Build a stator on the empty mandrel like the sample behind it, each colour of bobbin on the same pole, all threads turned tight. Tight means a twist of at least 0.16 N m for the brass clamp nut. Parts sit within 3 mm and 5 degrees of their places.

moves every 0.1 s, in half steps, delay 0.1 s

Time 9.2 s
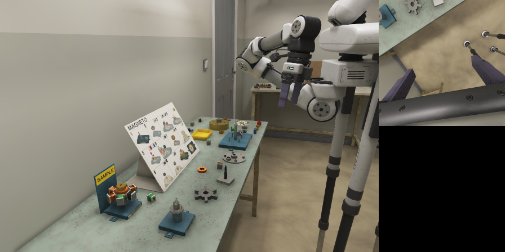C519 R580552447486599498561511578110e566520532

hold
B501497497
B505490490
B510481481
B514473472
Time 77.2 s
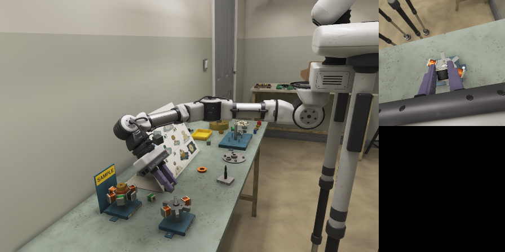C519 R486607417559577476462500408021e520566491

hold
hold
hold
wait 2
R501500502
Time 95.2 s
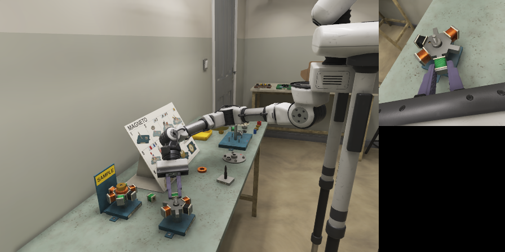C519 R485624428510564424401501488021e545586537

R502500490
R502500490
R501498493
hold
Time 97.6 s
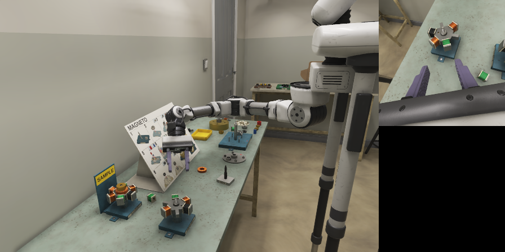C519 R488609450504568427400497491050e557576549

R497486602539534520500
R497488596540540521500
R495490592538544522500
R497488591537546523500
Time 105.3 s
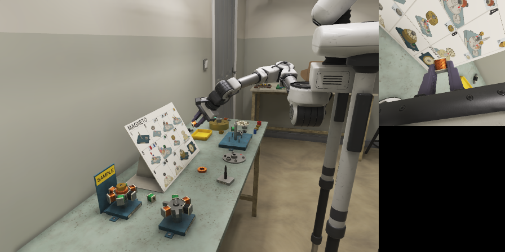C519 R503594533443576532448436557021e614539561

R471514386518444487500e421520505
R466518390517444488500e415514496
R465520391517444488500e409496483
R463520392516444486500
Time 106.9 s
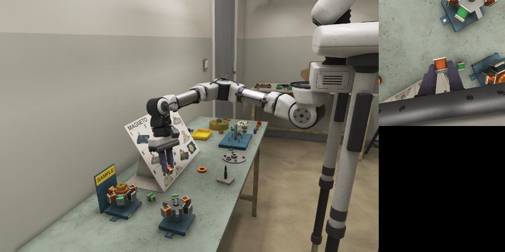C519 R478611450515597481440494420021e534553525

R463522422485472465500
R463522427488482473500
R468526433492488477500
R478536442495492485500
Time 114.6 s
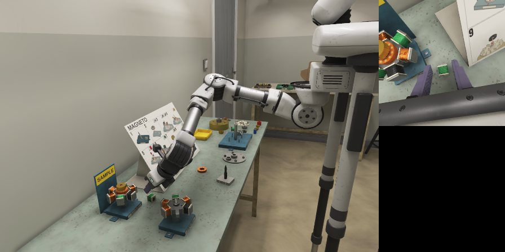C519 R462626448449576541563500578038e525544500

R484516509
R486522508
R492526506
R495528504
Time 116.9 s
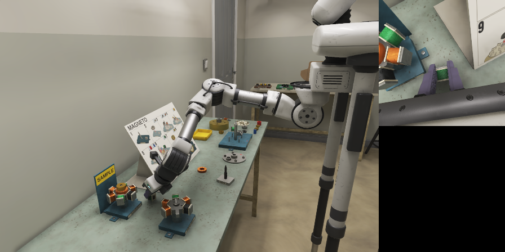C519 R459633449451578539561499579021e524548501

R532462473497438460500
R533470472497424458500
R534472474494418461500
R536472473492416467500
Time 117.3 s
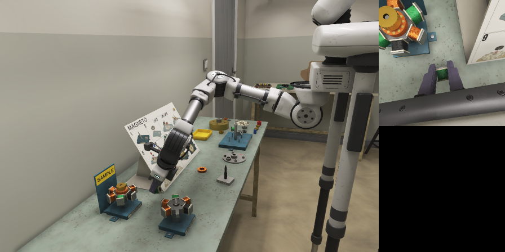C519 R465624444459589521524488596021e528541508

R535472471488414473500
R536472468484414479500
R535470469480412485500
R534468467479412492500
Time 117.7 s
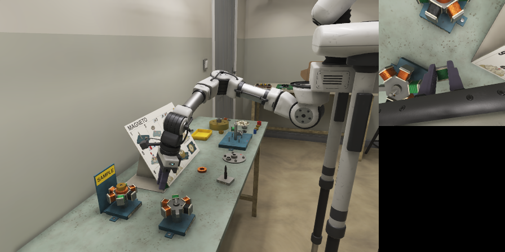C519 R473618438474596493462497592021e533543519

R531468466475414498500
R528468464471414504500
R524468461467416510500
R522470455465418515500
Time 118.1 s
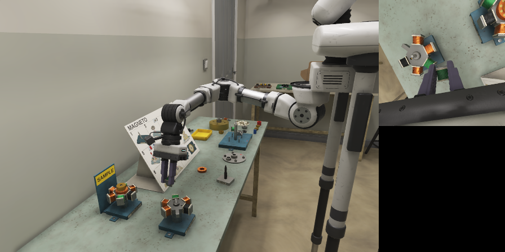C519 R480611431490593465415511551021e536553528

R521476453463422521500
R525492454468436521500
R529508461474454516500
R522514475484476509500
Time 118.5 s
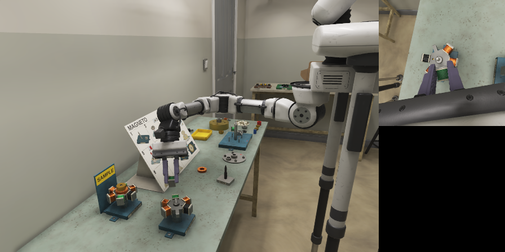C519 R485607421505581441400504498021e536569529

R509516490
hold
R500504500
hold
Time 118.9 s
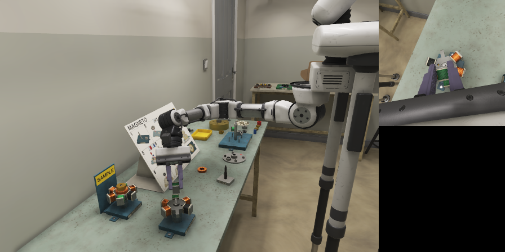C519 R487609418508577436401500487021e536575529

hold
R503500481
R504502459
R506506440
R507508433
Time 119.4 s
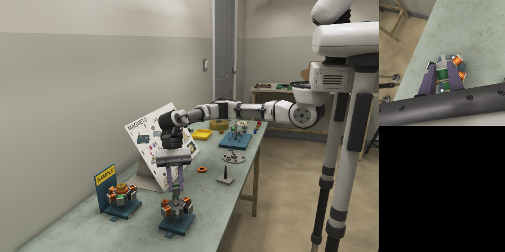C519 R488610414508577437401500487021e535575526

R506514436500500500500
R505522443502500499500
R505530456
R504534470
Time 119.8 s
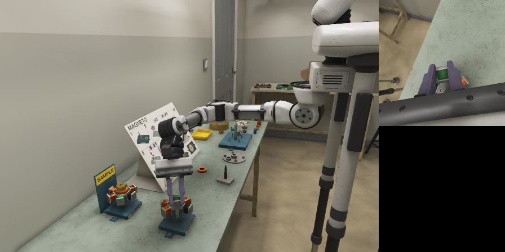C519 R489613401509577437401501487021e529575517

R503534481
R502532490
R499526498
R498522501
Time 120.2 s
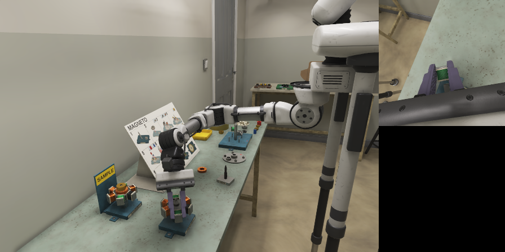C519 R490620396509578437401501487021e528578514

hold
R500504500
hold
hold
R501498502
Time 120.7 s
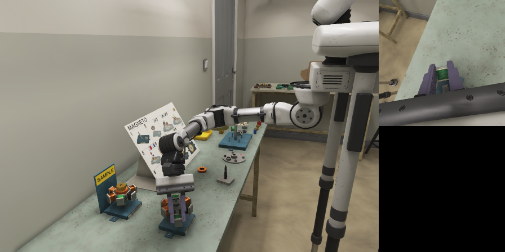C519 R490623396509577437401501487021e528579514

R502498504497500499500
R501498506
R500498509
R500498509
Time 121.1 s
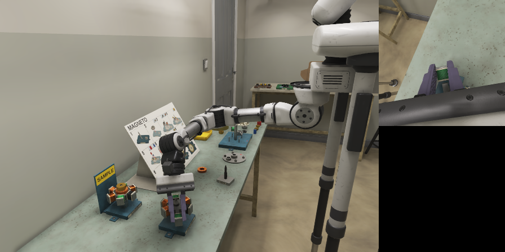C519 R490623397509577436401501487021e529580515

R500500509
R500500509
R500500509
R500500509
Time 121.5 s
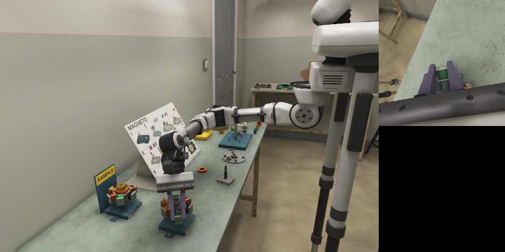C519 R490622399509577436401501487021e529580516

R500500509
R500500509
R500500509
R498498510
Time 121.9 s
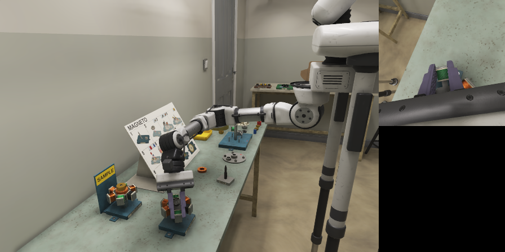C519 R490623401509577437401501487021e530580517

R498498510
R498500510
R499500512
R500500509
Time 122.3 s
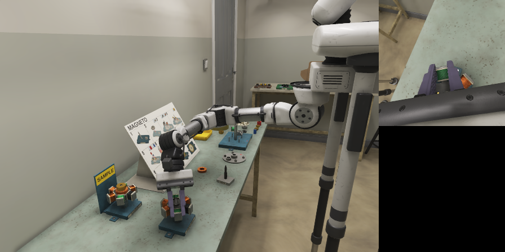C519 R489623403509577437401501487021e531580519

hold
hold
R500500500500500500500
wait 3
R500500500500500500510
R500500500500500500507
hold
hold
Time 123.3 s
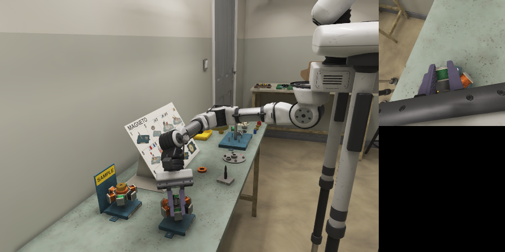C519 R489623403509576436401501487021e531581519

hold
hold
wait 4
R500500500502500499500
hold
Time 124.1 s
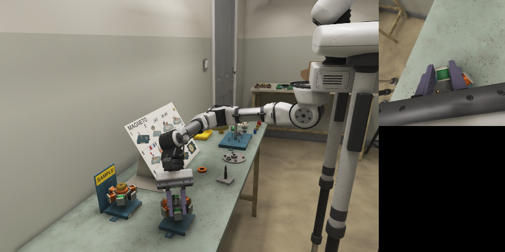C519 R489623403509577436401501487028e531581519

hold
hold
R501492502
R501480502
R500454504
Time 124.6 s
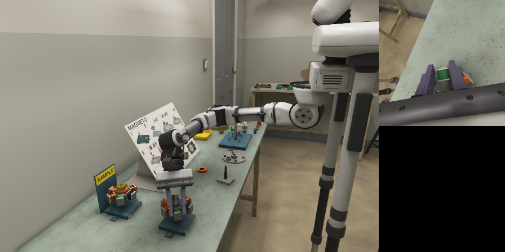C519 R489622403509577437401501487028e531580519

R500432509502502505540
R498434529508512523540
R496450550515524539540
R489468560519532548540
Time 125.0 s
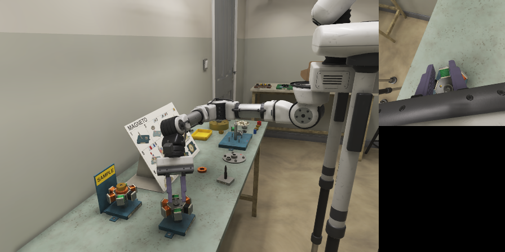C519 R489611406502579439401494490028e532571522

R487484558520536550528e537416543
R485494559518538549500e532440532
R485496564517538547500e525458522
R485498575515540544500e521484523
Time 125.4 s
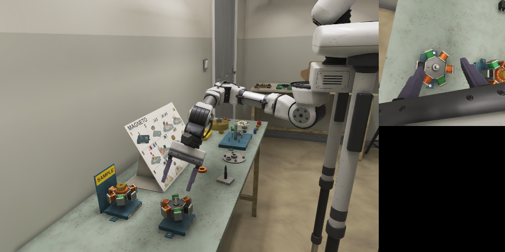C519 R487606419459579455409460511070e539555532

R490506585511542539500e522504525
R505516601501544522500e537520545
R523526610487542501500e562532565
R536532606471534480500
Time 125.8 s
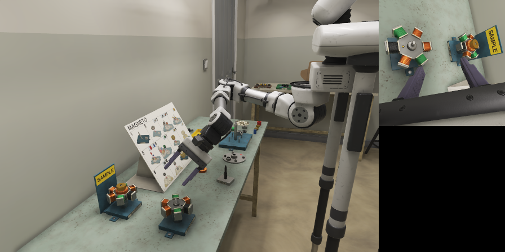C519 R485607436430567476429438532070e545554539

R544534594457524467500
R547528580443514464500
R546524569434506466500
R547522571438500473500
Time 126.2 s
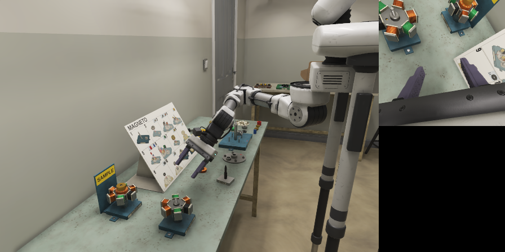C519 R494614457439573469428466560070e570566557

R547520582448496482500
R547522595468498492500
R544528608
R542536613
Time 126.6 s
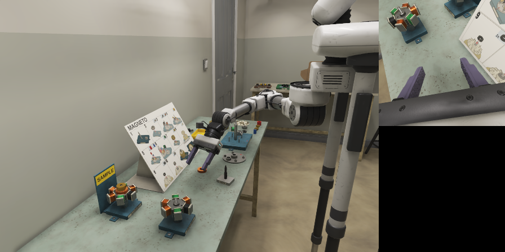C519 R504619475449564443425500566070e604574566

R533538614
R522536599
R511532578
R502528545
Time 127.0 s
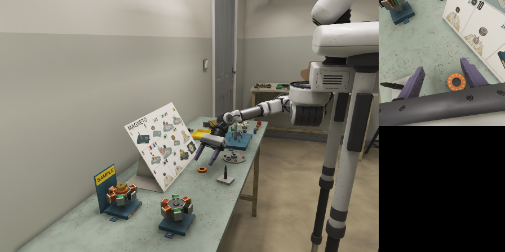C519 R510626498449564442425500566070e626580563

R500522515
R498512501
hold
R500500500
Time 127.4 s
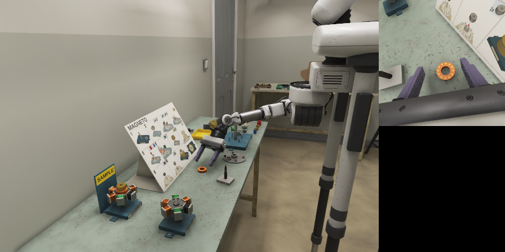C519 R511630504450564442425500566070e628584562

hold
R500502500500502500500
R495508498500510500500
R491516495500520500500
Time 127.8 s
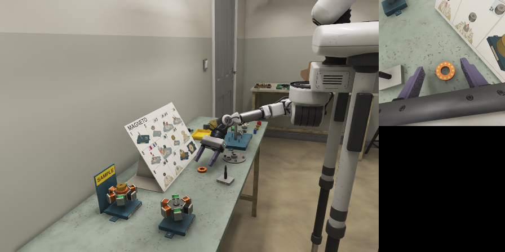C519 R511631504449564443426500567070e628584562

R490518493500524500500e503488503
R492518497500524500500e505492502
R496518500501516502500
R498516501501508502500
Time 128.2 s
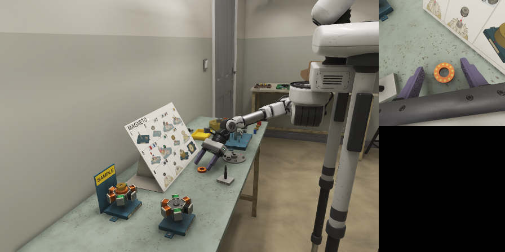C519 R509635503440564452438500578070e628582563

R500512500500504500500
R500508500
hold
hold
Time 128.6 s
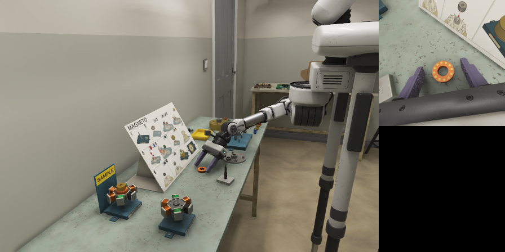C519 R509637503439564454440500580070e628583562

R500500500500500500460
R500500500500500500460
R500500500500500500460
hold
R500500500500500500460
R500500500500500500460
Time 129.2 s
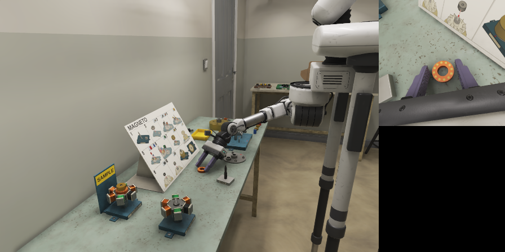C519 R509637503439564454440500580043e628583562

R500500500500500500490
R500500500500500500490
R500500500500500500490
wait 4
R500494500
R501482497
R499460487
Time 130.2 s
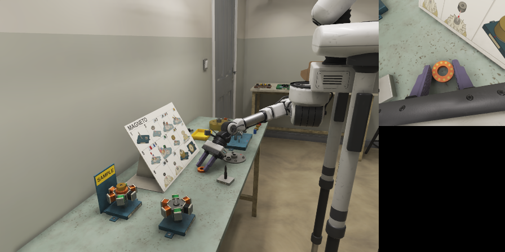C519 R509636503439564454440500580041e628583562

R495440474
R477428453
R457424438
R442428425
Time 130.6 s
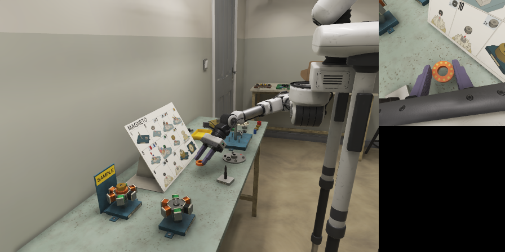C519 R506623496439564454440500580041e624577564

R437436418
R442444410
R451452404503502501500
R462466405519508503500
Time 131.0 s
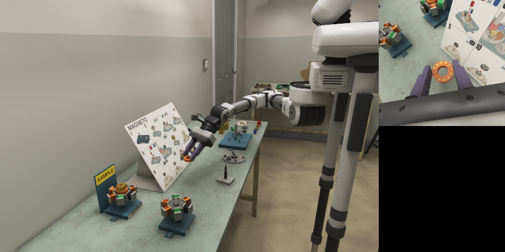C519 R494610477439564454440500580041e601572566

R474476411534514507500
R484480411536516512500
R494484404529514511500
R503490394511506506500
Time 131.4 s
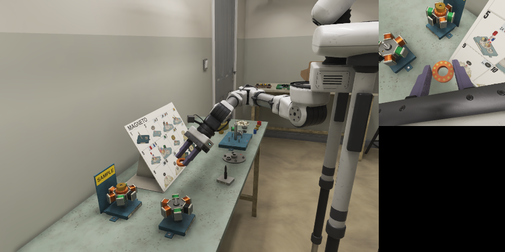C519 R489605458432568474447479583041e571565558

R511496383491496500500
R517502381473488493500e437536452
R519508386465484489500
R514518404470486491500
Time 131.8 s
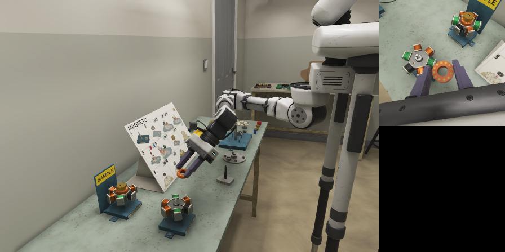C519 R492605433434567466444488582041e550567544

R509524426480490494500
R505526458
R501520487496498500500
R500510500498500501500
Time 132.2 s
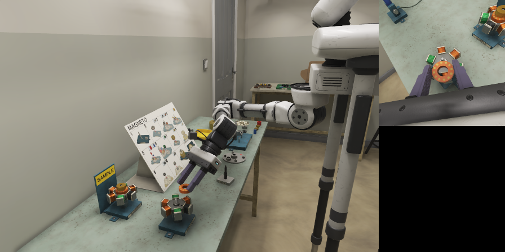C519 R493609420439565454439500579041e544577537

R501504502
hold
hold
R482498488
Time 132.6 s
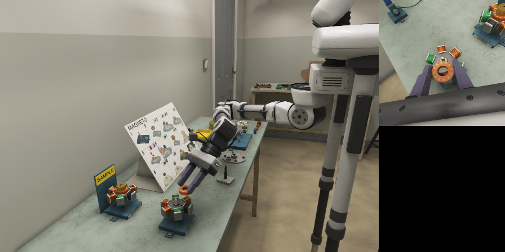C519 R493610420439564454439500580041e544579538

R463498475
R463502475498500501500
R475506483
R485512491
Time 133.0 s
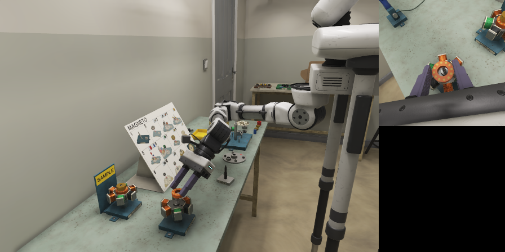C519 R487610416439564453439501580041e540579534

R493518494
R497522497
R499522498
R500516500
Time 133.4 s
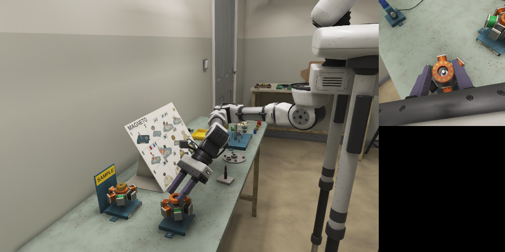C519 R486614415439564453439501579041e540581532

hold
hold
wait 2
R499500503
R499502503
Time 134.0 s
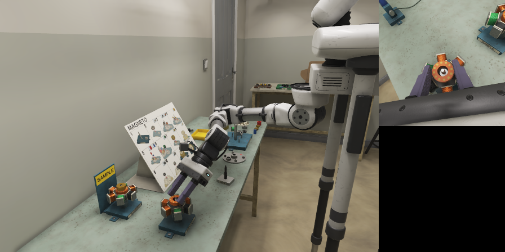C519 R486616415439564453439500580041e540583532

R498506501
R500508500
R500508500
R500508500
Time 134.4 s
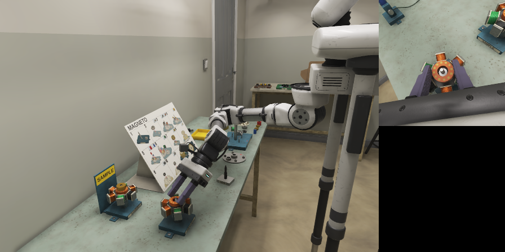C519 R486617415439564453439501579041e540584532

R500508500
R500506500
hold
hold
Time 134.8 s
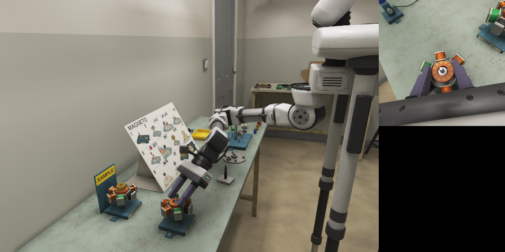C519 R486618415439564453439501580041e540585532

R500500500500500500510
R500500500501500502505
hold
R500500500500500500500
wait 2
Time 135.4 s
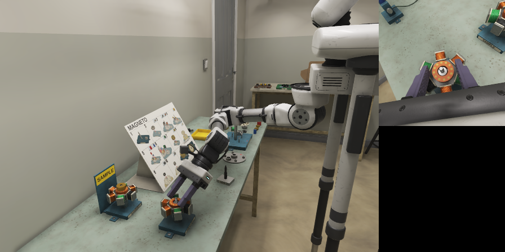C519 R486618415439563453439500579046e540585532

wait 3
R500494500
R502484504500500500514e500482504
R506468519
R512456541
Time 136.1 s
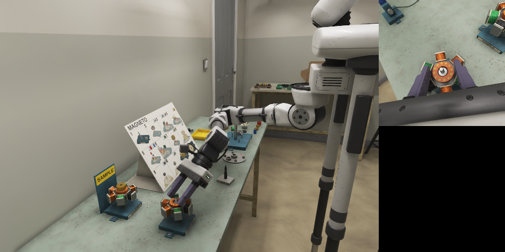C519 R486617415439564453439500579046e540583532

R523464575499504498500
R532482606499506494500e586476584
R537494622500510489500e605480589
R538498625501516487500e609476578
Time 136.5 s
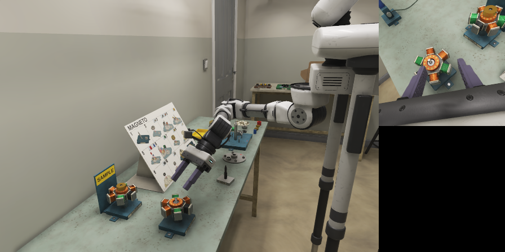C519 R490610430439564454441501581060e551578545

R538500625500522485500e613476568
R538504625501524482500
R536502624502528479500
R536504624502532479500
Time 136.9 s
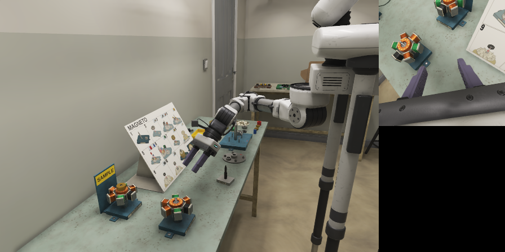C519 R498610457440571463454507588060e575573559

R536506626501532482500
R536506626502530484500
R538506625502530484500
R538506625502530486500
